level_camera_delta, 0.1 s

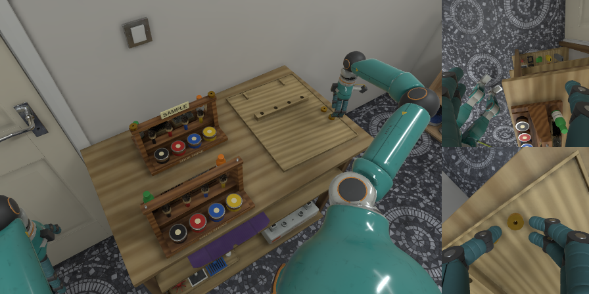R 464 863 864, 1 100 0, -8 0 -100, 35, tips 0 -27 145, 12 25 147, -12 25 147. L -392 699 216, 1 100 0, -32 0 95, 126, tips 0 75 145, 12 -74 147, -12 -74 147. Base. Camera 924, -1 79 61, 100 1 0

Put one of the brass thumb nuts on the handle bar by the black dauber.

R498523500500500500499t500500500i500499500m500499500 L500500500500500500500 B500500500
